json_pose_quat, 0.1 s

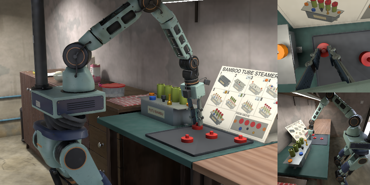R 562 -123 824, 21 3 -98, 15 -99 0, 27. Base. Camera -650 -1540 1283, 53 83 -17, 84 -54 -1
{"arm": {"position": [0.562, -0.123, 0.824], "rotation": [0.008, -0.992, -0.073, -0.104], "gripper": 0.027}, "base": [0.000, 0.000, 0.000]}

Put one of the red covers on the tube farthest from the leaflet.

{"arm": {"position": [0.562, -0.122, 0.824], "gripper": 0.009}}
